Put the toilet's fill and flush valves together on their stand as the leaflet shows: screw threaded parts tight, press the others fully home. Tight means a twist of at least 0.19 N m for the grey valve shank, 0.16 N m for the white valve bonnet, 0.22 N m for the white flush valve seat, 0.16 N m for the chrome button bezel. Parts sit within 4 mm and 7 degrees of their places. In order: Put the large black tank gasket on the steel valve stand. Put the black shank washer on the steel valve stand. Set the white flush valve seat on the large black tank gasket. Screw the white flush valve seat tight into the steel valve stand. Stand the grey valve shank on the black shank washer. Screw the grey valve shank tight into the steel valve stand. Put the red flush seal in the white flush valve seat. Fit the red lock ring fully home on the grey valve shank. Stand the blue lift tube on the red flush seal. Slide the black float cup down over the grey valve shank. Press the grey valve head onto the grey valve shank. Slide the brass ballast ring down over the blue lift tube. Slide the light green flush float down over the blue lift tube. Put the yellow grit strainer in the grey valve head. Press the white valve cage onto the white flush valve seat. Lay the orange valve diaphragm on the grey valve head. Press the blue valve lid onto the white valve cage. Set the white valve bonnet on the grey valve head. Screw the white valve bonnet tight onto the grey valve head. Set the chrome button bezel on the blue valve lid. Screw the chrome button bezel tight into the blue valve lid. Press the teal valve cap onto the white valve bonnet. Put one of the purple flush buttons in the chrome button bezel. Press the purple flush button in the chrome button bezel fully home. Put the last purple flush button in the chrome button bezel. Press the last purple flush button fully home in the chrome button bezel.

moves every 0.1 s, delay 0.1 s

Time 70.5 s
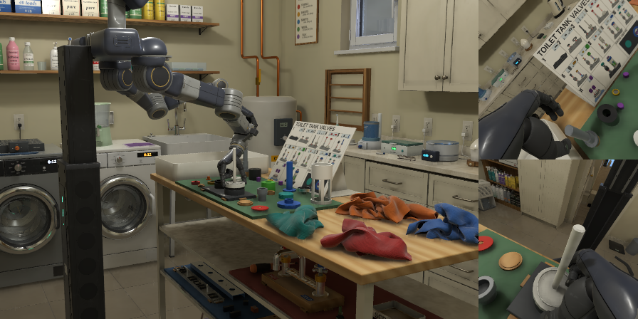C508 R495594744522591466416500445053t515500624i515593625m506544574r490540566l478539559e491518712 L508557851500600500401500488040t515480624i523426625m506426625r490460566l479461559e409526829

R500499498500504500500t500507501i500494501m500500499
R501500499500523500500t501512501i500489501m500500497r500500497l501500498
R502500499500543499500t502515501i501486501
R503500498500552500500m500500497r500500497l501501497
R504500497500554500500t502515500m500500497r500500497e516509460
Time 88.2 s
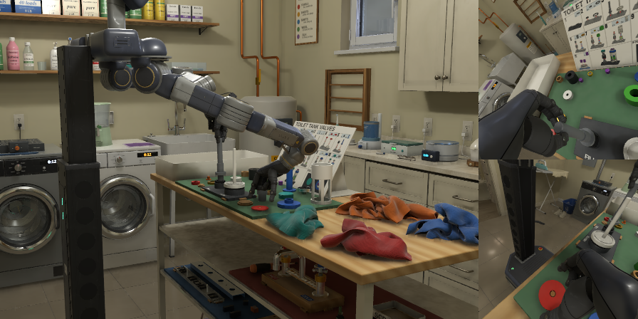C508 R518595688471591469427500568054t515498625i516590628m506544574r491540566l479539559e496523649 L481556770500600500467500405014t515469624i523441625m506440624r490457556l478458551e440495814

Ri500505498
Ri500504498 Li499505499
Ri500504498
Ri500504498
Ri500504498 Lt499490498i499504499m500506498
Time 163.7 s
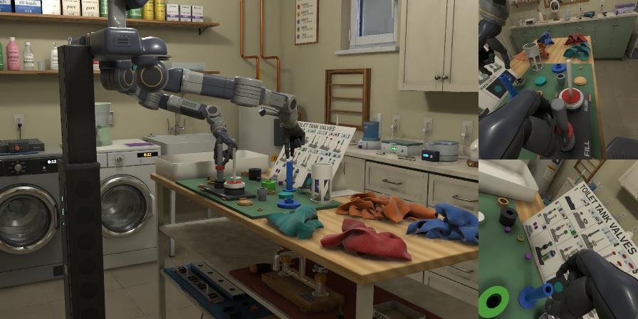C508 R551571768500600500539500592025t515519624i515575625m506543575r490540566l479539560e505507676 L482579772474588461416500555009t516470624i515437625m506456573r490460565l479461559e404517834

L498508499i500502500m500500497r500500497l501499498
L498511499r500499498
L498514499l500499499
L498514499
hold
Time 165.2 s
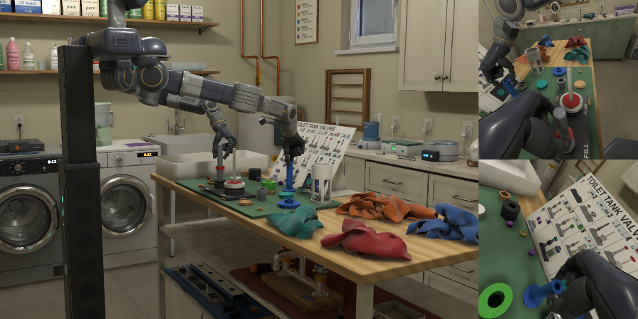C508 R550579768500600500539500592014t515526623i516567625m506543573r490540565l479539559e504512677 L482572772475588461416500555020t517477624i516430625m507456570r490459562l478460556e403514836

Ri499504501 Lr500500502
Lm500500502
Lr500500502l500501501
Lr500501501
R498499499 L498500499
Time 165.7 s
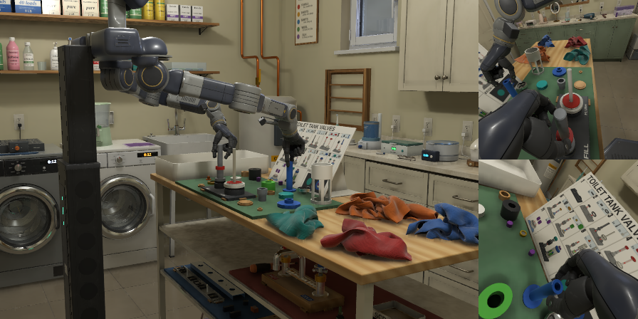C508 R551579769500600500539500592018t515524624i515570626m506544574r490540566l478539560e504512678 L482572772474588461416500555024t515480624i515427625m507456574r490459565l478460558e403514836

R498499499 Ll501500501
Ll501500501
hold
L499499499
Rt500506500i500494500
hold
Ri500494500
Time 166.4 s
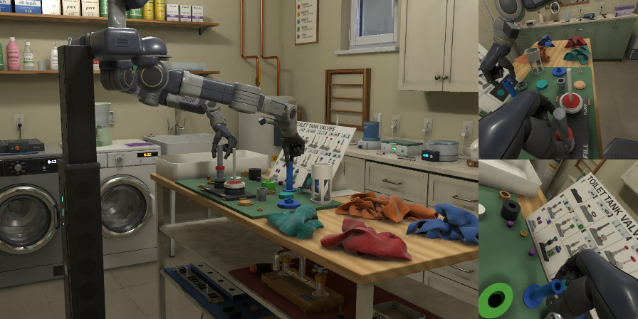C508 R550579768500600500539500592017t515525624i515569626m506544574r490540566l478539560e504512677 L482572772474588461416500555024t515480624i515427625m507456574r490460566l479461560e403514836

Rt500505500i501494500
Rt500503499i500495499m500500499r500500499l501500499
Rt500509498i501490497m500500497r500500497l501501498
Rt501514496i502485495l501500497
Rt501515495m500500497r500500497
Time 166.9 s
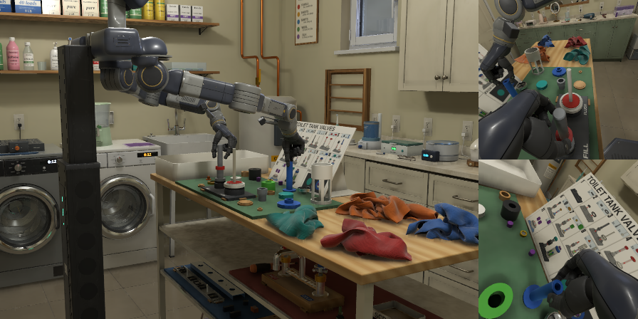C508 R550579768500600500539500592010t515528625i515563626m506544573r490540565l479539559e504512677 L482572772474588461416500555024t515480624i515427625m507456574r490460566l479461560e403514836

Rt501517495i502486495m500500497r500500497l500500497
Rm500500497
Rt501515496i502485495m500500497r500500497l501500498
Rm500500497r500500497l501501498
hold
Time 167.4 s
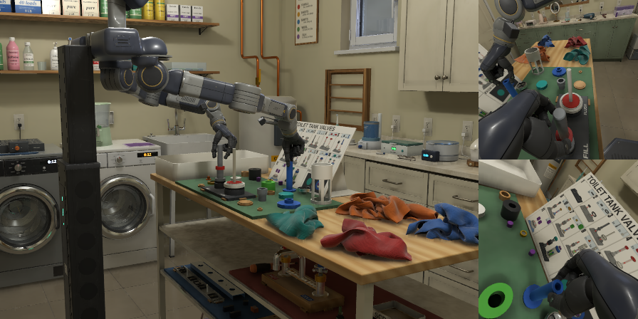C508 R550579768500600500539500592009t515529624i515563625m507544568r491540560l479539555e504512677 L482572772474588461416500555024t515480624i515427625m507456574r490460566l479461560e403514836

R498496499m500500497r499501497l500500498 L502494505500498500500t500509500i500490500
R498491499m500500497l500500498 L508484515500496500500t500517500i500482500
R496483498 L515481527501492500500e500488503
R493476497t502516496m500501497r500501499l500501499 L521489538501487499500e501490502
R489470494 L524496543501484499500e500496501
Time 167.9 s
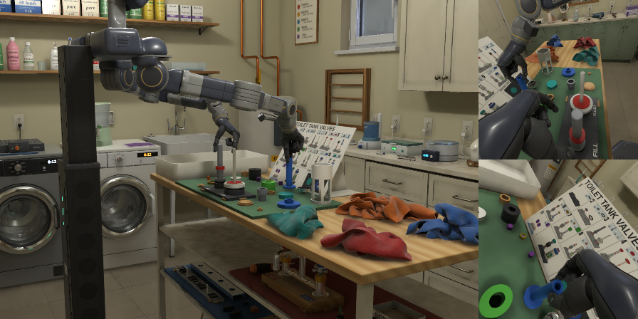C508 R549574768500600500539500592009t515529624i515563625m507544564r490541557l479540552e504510676 L487567780478589459412500547047t515495624i515410625m507456574r490460566l479461560e403511837

R485465493 L524501543501482499500e501500500
R480462490t501515496r500501499l500501499e503475482 L523504540501482500500e502500499
R474459488e501472479 L521506538501481500500e503500499
R469459485e499473478 L520507537502481499500e504500499
R466461484e497474477 L520509537502482499500e507501498
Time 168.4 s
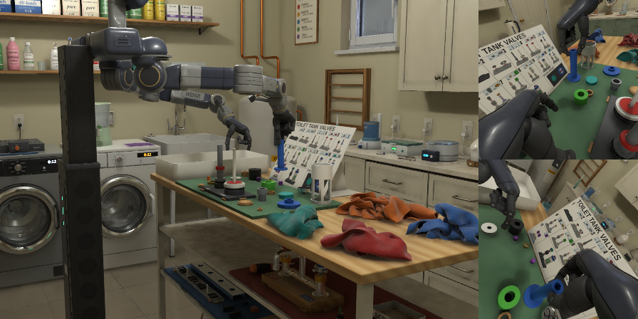C508 R539555764500600500539500592010t515529625i515563625m507545562r490542556l478542551e506498666 L501569803493589455401500515050t515497624i515409625m507456574r490460566l479461560e402509837

R463464483e495476476 L521511537502482500500
R460466482e493475477 L522514538502481500500
R458469481 L522518538502482500500
R456472480 L522524538501484500500
R457477480 L517528530501487499500
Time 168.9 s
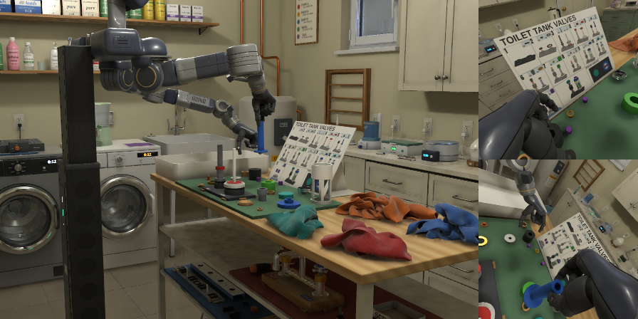C508 R518536754500600500539500592010t515529625i515563625m507545562r490542556l478542551e502483652 L514577824508590458402499481050t515497624i515409625m507456574r490460566l479461560e408511835

R460484481e494499483 L509530516501492499500
R464489484e497508487 L503523505501496500500
R470494487e499512491 L500511500
R477497490e500512495
R484500493
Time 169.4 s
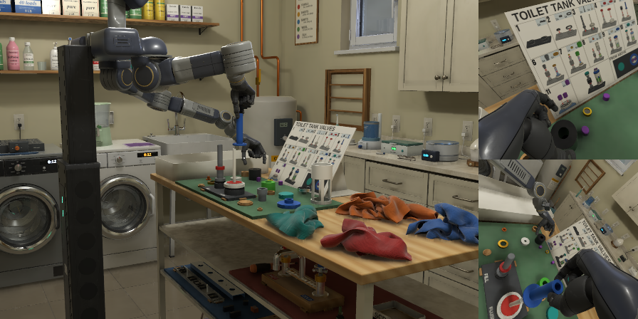C508 R500530745500600500539500592010t515529625i515563625m507545562r490542556l478542551e499482643 L518588831512591459404500471050t515497624i515409625m507456574r490460566l479461560e413519830

R489501495
R494501497
R496501499
L499499499
hold
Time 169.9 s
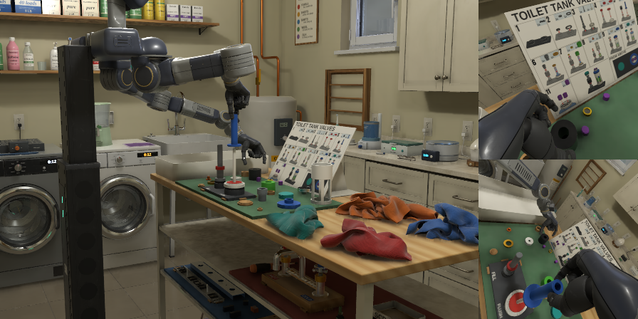C508 R496531744500600500539500592010t515529625i515563625m507545562r490542556l478542551e498484642 L518588831512591459404500471050t515497624i515409625m507456574r490460566l479461560e413519830

hold
hold
hold
R500500499
hold
hold
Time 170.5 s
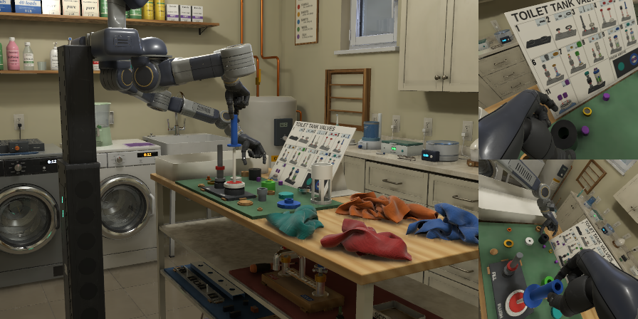C508 R496531744500600500539500592010t515529625i515563625m507545562r490542556l478542551e498484642 L518588831512591459404500471050t515497624i515409625m507456574r490460566l479461560e413519830

hold
R499501499
R499503499
R498504498
R498505498
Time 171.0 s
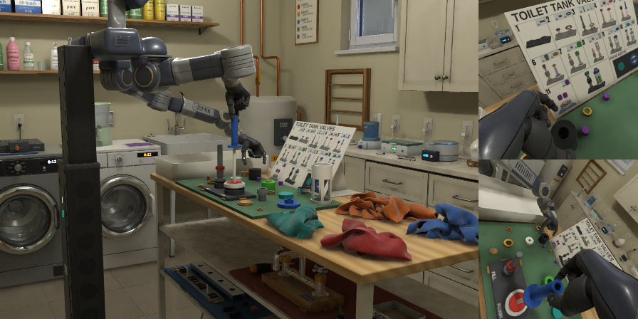C508 R496532744500600500539500592010t515529625i515563625m507545562r490542556l478542551e498485642 L518588831512591459404500471050t515497624i515409625m507456574r490460566l479461560e413519830

R499505499
R499505500
R499505501499500500500
R499504501
hold
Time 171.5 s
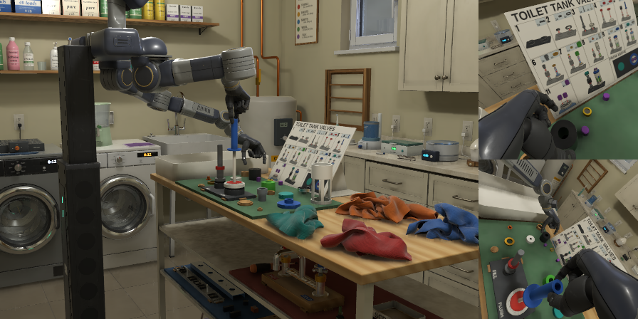C508 R496535744500600499539501592010t515529625i515563625m507545562r490542556l478542551e499486642 L518588831512591459404500471050t515497624i515409625m507456574r490460566l479461560e413519830

hold
L499499499
hold
R499507499
R499524499e501509501
R499536499
R499540500
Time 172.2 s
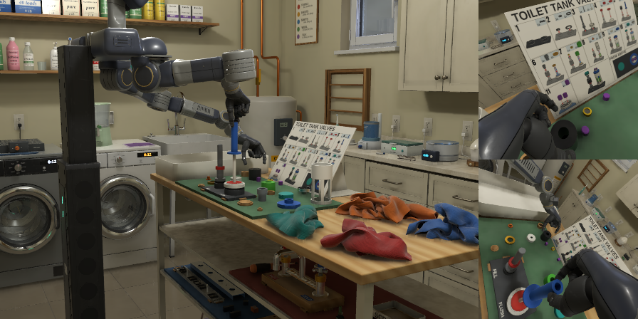C508 R496540744499600499539501592010t515529625i515563625m507545562r490542556l478542551e499488642 L518588831512591459404500471050t515497624i515409625m507456574r490460566l479461560e413519830

R499540500
R499540499e500525502
R499535499e500519501
R499525499
R499514500
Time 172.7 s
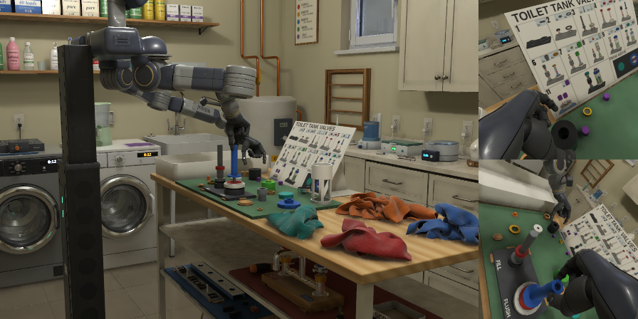C508 R496561744499600499539501592010t515529625i515563625m507545562r490542556l478542551e500500643 L518588831512591460404500471050t515497624i515409625m507456574r490460566l479461560e414519830

hold
Rt500516495i502486496r499501500
R499499499
hold
Rt500509498i501492498 L499505499t500497501i500504501
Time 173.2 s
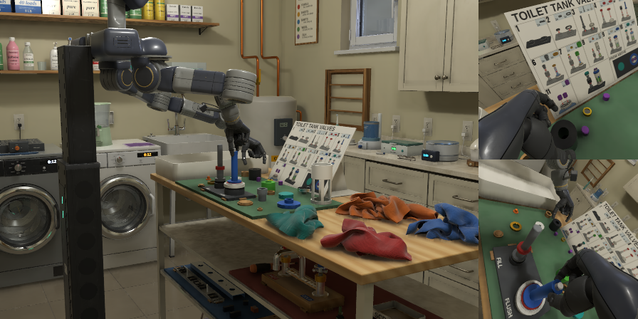C508 R496565744500600499539501592010t515530624i515563626m507545562r490543556l478542551e499503643 L518588831512591460404500471050t515497624i515409625m507456574r490460566l479461560e413519830

Rt500501500i500499500 L498517499t500494501i500507501m500500498r500499499l500500499
R500499500t500498500i500501500r501500500 L497522498t500498500i500502500m499500500r500499500l500501500e506513491
R500498500t500497500i500502500 L497518499t500496500i500504500m500500499r500500499l500500499e506509492
R499493499t500497500i500503500 L498510499t500497500m500500498r500500498l500500498
R499481499t500494500i500507500m500500502r500499502l500499501 L499503499t499500500i500501500m500500501r500500501l500500501
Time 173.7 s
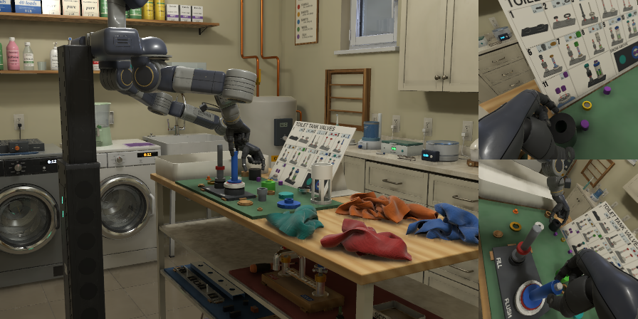C508 R496565744500600499539501592013t515527625i515565626m507545562r490543556l478542551e499502643 L518596831512591459404500471043t515493625i515413625m506456573r490459565l479461559e415523827

R499478499t500494500i500507500m500500504r500498503l500498504 Lt500497500i500504500m500500499r499500500l500500499
R498487499m500499506r499498507l500499503 Lt500501500i500499500m500500502r500500502l500500501
Rm500500506l501499505 Lr500500501
Rm499500506r500500503
Rm499499505r500500502l500500503
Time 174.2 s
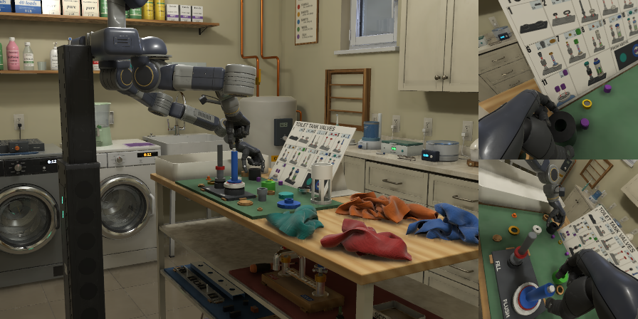C508 R496558744500600499539501592023t515520625i515573626m507545568r490540562l478540555e500498643 L518597831512591459404500471041t515491625i515416626m506456574r490460566l478461559e415524827

Rm500500502r500500502l500500502
Rm500500502l500499502 Lt500498500i500503500
Rm500500502r500500502l500500501 Lt500497500i500504500
Rm500500501l500500501 Li500504500
Rm500499501 Lt500497500i500504500
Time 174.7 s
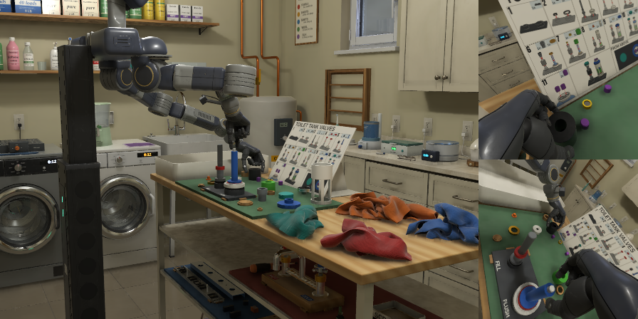C508 R496558744500600499539501592023t515520625i515573626m506544573r490540565l478539559e500499643 L518597831512591459404500471039t515491625i515417626m506456574r490460566l478461559e415524827

Lt500497500i500504500
Lt500497500i500505500
Lt500501500i500501500
Lt500496499i500504499m500500499r500500499
Lt500491499i500508499m500500497r500500497l500500498
Lt501488499i501511499l501500497
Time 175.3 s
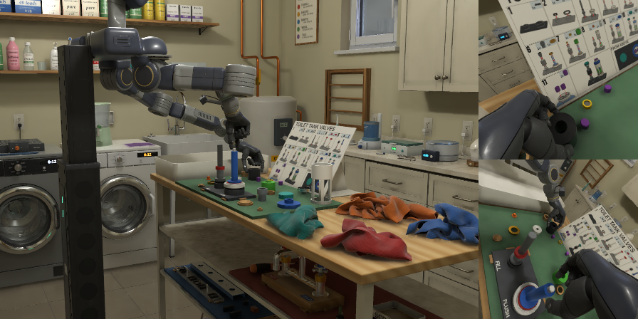C508 R496558744500600499539501592023t515520625i515573626m506543574r490540566l478539559e500499643 L518597831512591459404500471035t515489625i515421626m506456574r490460566l478461559e415524827

Lm500500497r500500497
Lt501487499i501513499m500500497r500500497l501499498
Lm500500497r500500497l501499498
Lm500500497r500500497l500500498
Li501512498m500500497r500500497l500500498
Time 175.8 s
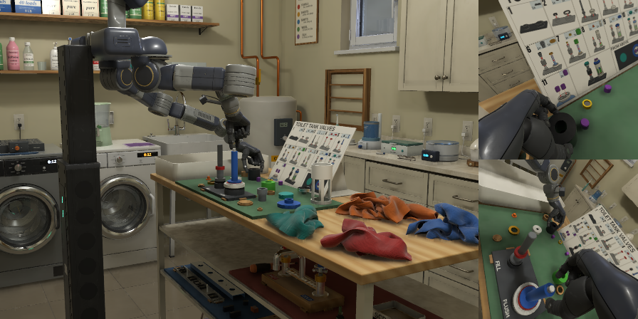C508 R496558744500600499539501592023t515520625i515573626m506543574r490540566l478539559e500499643 L518597831512591459404500471033t515487624i515422626m506456569r490460561l479460555e415524827

hold
Lm500500497r500499497l500499498
Le500508496
hold
Lm500499498r499499499l500499499e501507496
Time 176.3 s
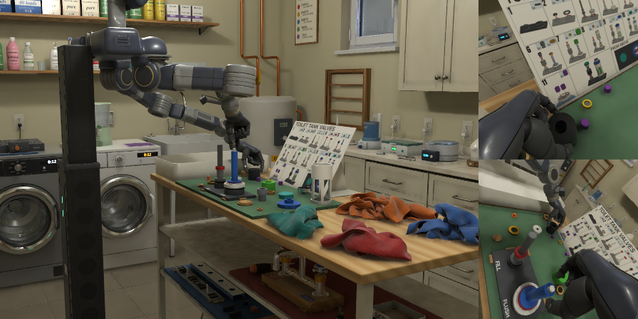C508 R496558744500600499539501592023t515520625i515573626m506543574r490540566l478539559e500499643 L518597831512591459404500471033t515487624i515422625m506456565r491459557l479459552e415525827

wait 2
Lr500499499
hold
Rt500501500
R507502494t500493500i500508500 L498488498
R518506486t500491500i500509500 L497471496
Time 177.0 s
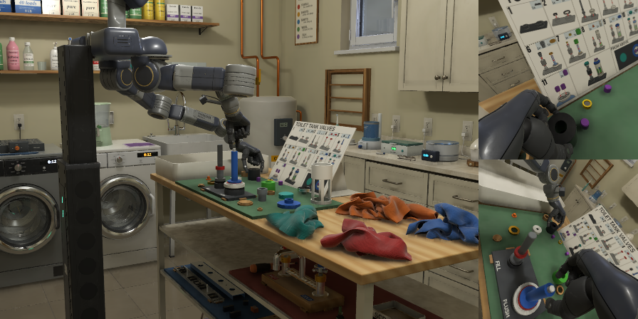C508 R496558744500600499539501592023t515520625i515573626m506543574r490540566l478539559e500499643 L517596831512591459404500471034t515487624i515422625m506455563r490458556l478458551e414527826

R526513479 L493459489
R530520475e488506479 L488456480e482469520
R531526475e489508482 L483458473
R530530477501500500500e490511486 L480461469
R527533479 L479465466
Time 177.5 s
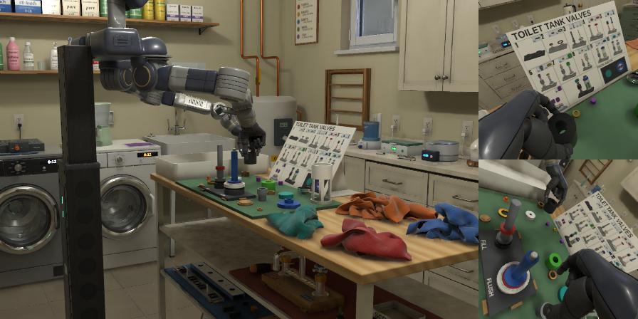C508 R512569732499600499539501592036t515511625i515582626m506543574r490540566l478539559e494501633 L512575822512591460404500471034t515487624i515422625m506455563r490458556l478458551e405513835

R524536481 L479467464
R517535486500500499500 L478469463
R508531492e498517503 L477470462
R502521497e500511504 L476472461
Re501505503 L476473461
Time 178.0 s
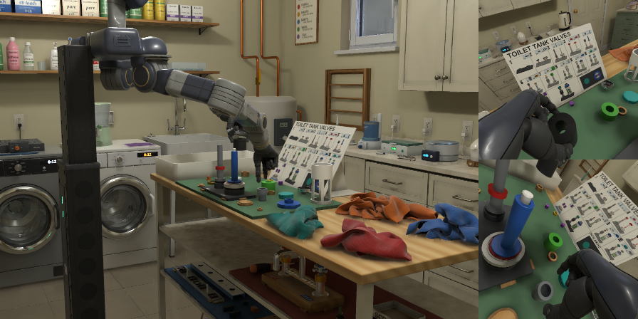C508 R521587725499600500539501592036t515511625i515582626m506543574r490540566l478539559e490510630 L500558802513591460404500471034t515487624i515422625m506455563r490458556l478458551e397493840

R499501500 L475475461
L475476459e497477497
L475480457e499494499
L474483457e500506501
L478493465
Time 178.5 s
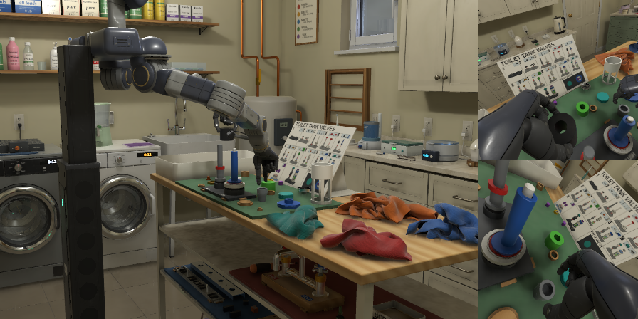C508 R521588725500600500539500592036t515511625i515582626m506543574r490540566l478539559e490512630 L487546780512591460404500471034t515487624i515422625m506455563r490458556l478458551e394481839

L485507476
L492511486t499487498r500499500
hold
hold
Lt501488499
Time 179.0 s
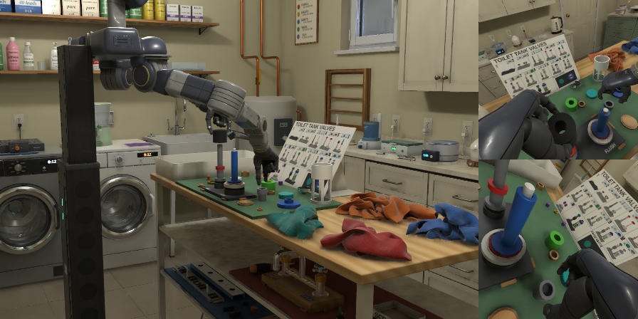C508 R521588725500600500539500592036t515511625i515582626m506543574r490540566l478539559e490512630 L482548771512591460404500471034t514487624i515422625m506455563r490457556l478458551e395486840

hold
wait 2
L499500501
hold
hold
L499500499
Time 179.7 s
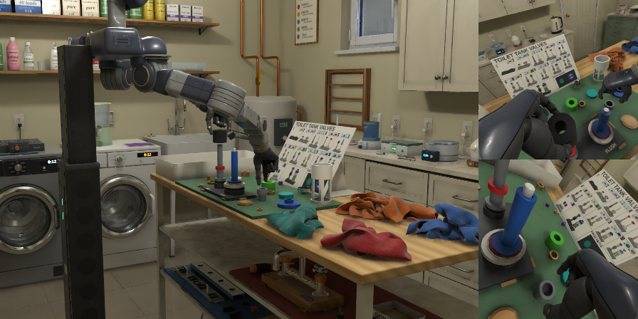C508 R521588725500600500539500592036t515511625i515582626m506543574r490540566l478539559e490512630 L482548772512591460404500471034t514487624i515422625m506455563r490457556l478458551e395486840

L499501498
L499503498
L499505498t502487499
L499505499
L499505499
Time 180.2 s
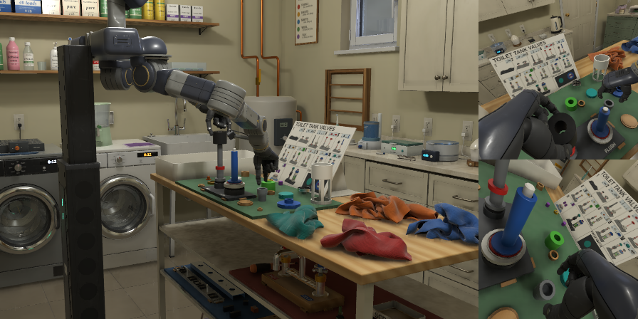C508 R521588725500600500539500592036t515511625i515582626m506543574r490540566l478539559e490512630 L482549771512591459404500471034t514487624i515422625m506455563r490457556l478458551e396488840

L499505500
L498505500
L498504500
hold
hold
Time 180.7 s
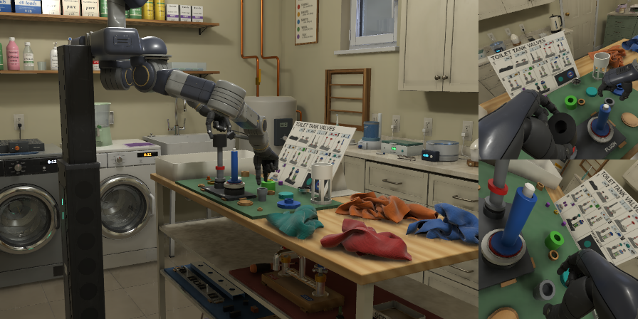C508 R521588725500600500539500592036t515511625i515582626m506543574r490540566l478539559e490512630 L482552771512591459404500471034t515487624i515422625m506455563r490457556l478458551e396491840

hold
L499516499e503512500
Re501500501 L499532500e503525500
L499538500e501533499
L499535500e500531498
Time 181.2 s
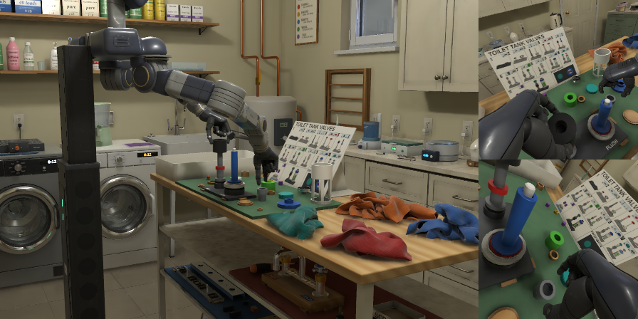C508 R521588725500600500539500592036t515511625i515582626m506543574r490540566l478539559e490512630 L482559771512591460404500471034t515487624i515422625m506455563r490457556l478458551e397496840

L498527499e500522498
L499517499
L499508499
hold
hold
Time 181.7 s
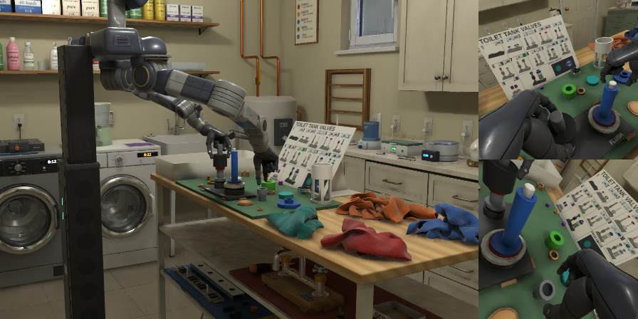C508 R521588725500600500539500592036t515511625i515582626m506543574r490540566l478539559e490511630 L482572771512591459404500471034t515487624i515422625m506455563r490457556l478458551e396507839

R499512500t500505500i500497500 Lt501491499i501509499
R499523500t500506500i500496500 L499499500t500497500i500503500
R499521500i500495500 Lt500501500i500499500
R499513500t500503499i500496499l501500500 L499496499t500502500i500498500
R499506500t501508499i501491499m500500498r500500498l501500499 L499485499t500503500i500497500
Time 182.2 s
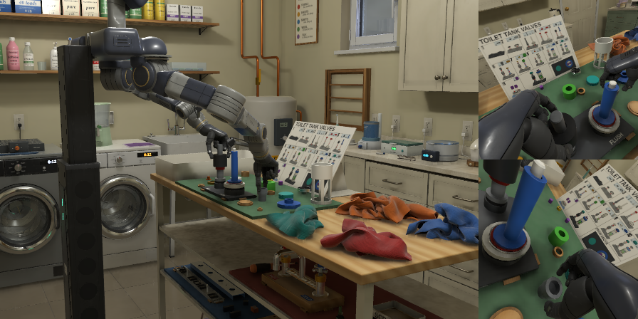C508 R521595725500600500539500592029t515516625i515578626m506543574r490540566l478539559e490516631 L482572771512591459404500471035t514488624i515421626m506455563r490457556l478458551e396507839

Rt500500499i500499500m500501500r500499500l501500501 L499477500t500504500i500496500
Rt500498500i500502500 L499483500t500507500i500491500m500501505r500502503l500501501
Rm500500501r500500501 Lt500505500i500493500m500500506r500503504l501502505
L499499499m500500506r500502506l500501504
Lm500500506l500501503
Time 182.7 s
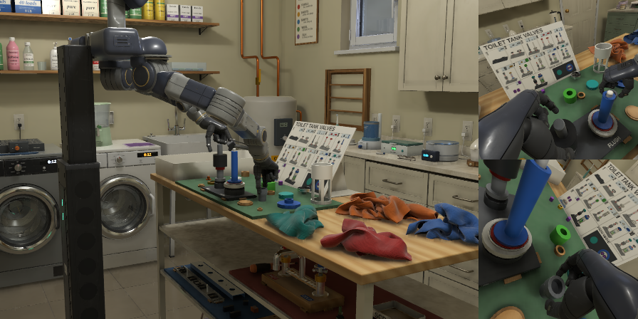C508 R521597725500600500539500592027t515517624i515576625m506544574r490540566l479539560e490517632 L482565771512591460404500471046t514495624i515412626m506456567r490459558l478460553e397501839

Rt500504500i500496500 Lm500501505l500500502
Rt500505500 Lm500501504r500500502
Rt500505500i500496500 Lr500500502l500500502
Rt500504500i500496500 Lr500500502
Rt500504500i500496500 Lr500500502l500500502
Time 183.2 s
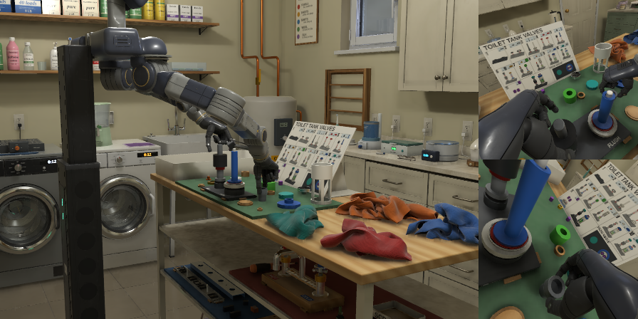C508 R521597725500600500539500592021t515522624i515573625m506543574r490540566l479539560e490517632 L482565771512591459404500471047t514496624i515412626m506457574r490460564l478460557e397501839

Rt500499500 Lr500500502
Rt501510498i501490498m500500499r500500499l500500499 Ll501500501
Rt502523493i503478493m500500497r500500497l500500497
Rt503534488i504469488 Ll501501501
Rm500500497r500500497
Rt503533488i505469488m500500497r500500497l501500498
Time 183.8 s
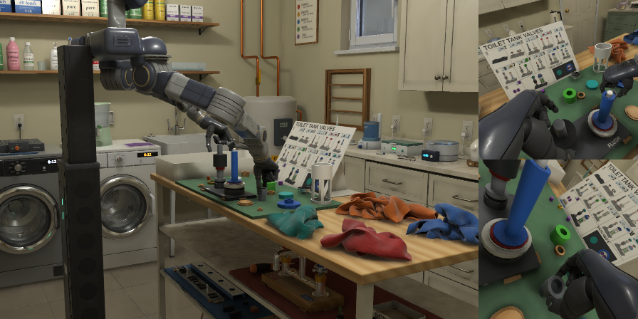C508 R521597725500600500539500592017t515524624i514569625m506543572r490540564l479540558e490517632 L482565771512591459404500471047t514496624i515412626m506457574r490460566l479460559e397501839

Rm500500497l501501498
Rm500500497r500500497l501501498
Rt511530489i488471487m500500497r500500497l500500498
Rt518527490i486471486m500500497l500500498 Le496511500
Rt521527490i490468485m500500497r500501497l500500498 Le492522499
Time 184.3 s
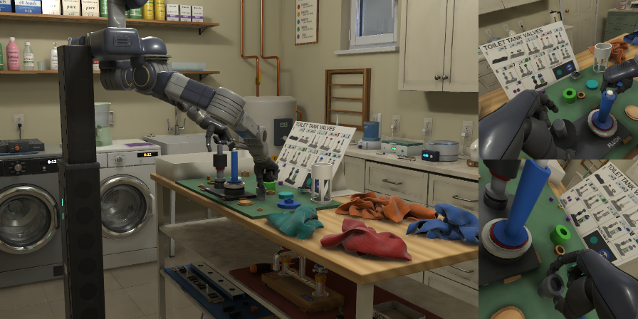C508 R521597725500600500539500592009t504530622i531566625m506543567r490540560l479540555e490517632 L482565771512591459404500471047t514496624i515412626m506457574r490460566l479461560e397501839

Ri501469488l500501498 Le490527498
Rt507534487i505472489m500501498l500501498 Le491530495
Rt498534487r499501499 Le492527495
hold
Rt495532488i504470489m500501499r500501499l500501499 L499499500
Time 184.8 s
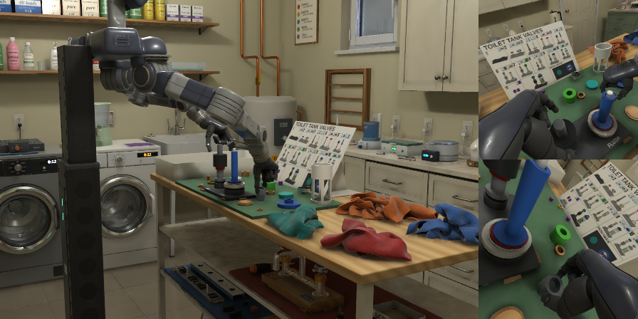C508 R521597725500600500539500592017t526525624i516569625m506544563r490541557l478541552e490517632 L482565771512591459404500471047t514496624i515412626m506457574r490460566l479461560e392515838

hold
hold
R499481500i499467486r499501500e503487498 L496496510500505500500t500499500i500501500
R498463500e504477495 L493494521499510500500t501497500i501502500l500500499
R496459502t507531488e503477495 L492499526499514500500t501492500i501507500m500500498r500500498l500500498
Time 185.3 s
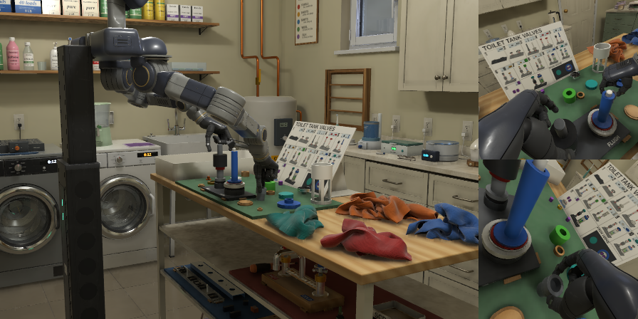C508 R522594725500600500539500592017t515526624i521570626m506545563r490542556l478542551e490515631 L481564772511591459403500474047t514496624i515412626m506457574r490460566l479461560e390513838

R495465504i506469488e503481497 L492508525498516500500t500498500i500501500m500500501r499500500l500499500
R496468504t502532488e503482498 L494512526498516499500t500494500i500506500m500500499r500500499l500500499
R496468504e503483500 L496513526499517499500t500502500i500498500m500500501r500500501l500500501e488518498
R493466507t499531488i504468487e504482501 L496515524499520500500i500498500e488544493
R491464509e504481503 L494516521498522500500e495552488
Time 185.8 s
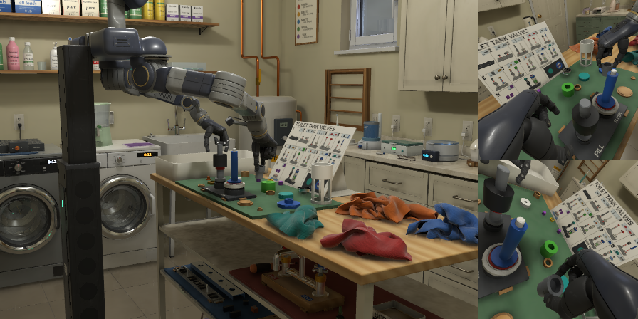C508 R520574727500600500539500592017t520525624i518570625m506545562r489542556l478542551e491504629 L478568787499590456400500502038t515489624i515418626m506457573r490460565l479461559e382505840

R488461512e506479506 L493520524498525500500e507544487
R484457517e508476511 L492526528498529501500e523530489
R479457523t499531489e511475517 L493532528498531501500e536518491
R474461529e513476523 L494537527498530501500e544511490
R470467533e514479530 L495537521498524501500e541509488
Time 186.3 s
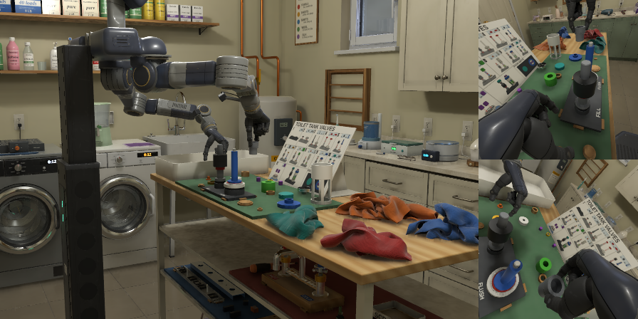C508 R513553735500600500539500592017t520525624i514570625m506545562r489542556l478542551e495492634 L474581801476587458412500548042t515492624i515414626m506457574r490460566l479461560e389525835

R467473536e515481536 L496533511499514500500e530509489
R464481538e515485542 L497523504501506500500
R462488539t500532488e514490548 L498510501
R462496540e512494551 L499502500501501500500
R463505540e508498556
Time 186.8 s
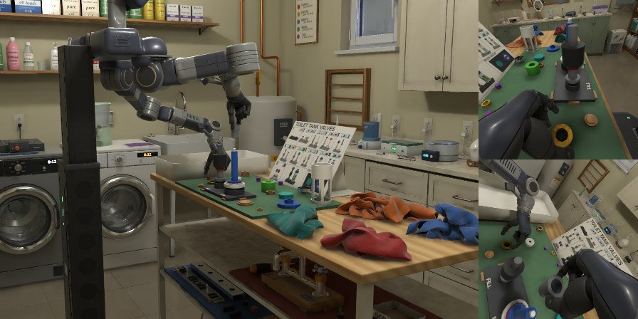C508 R495540755500600499539501592018t517525624i514570625m506545562r489542556l478542551e503482654 L473596807466586463427500568042t515492624i515414626m506457574r490460566l479461560e402528830

R470514533e505505547
R480520522501500500500e503511531
R489518510
R495509502
hold
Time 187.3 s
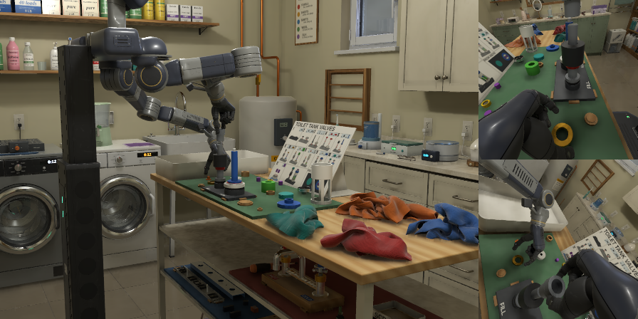C508 R482547771500600500539500592018t515525624i514570625m506545562r489542556l478542551e505484675 L473596807466586463427500569042t515492624i515414626m506457574r490460566l479461560e402528830

hold
hold
hold
hold
L500499498
hold
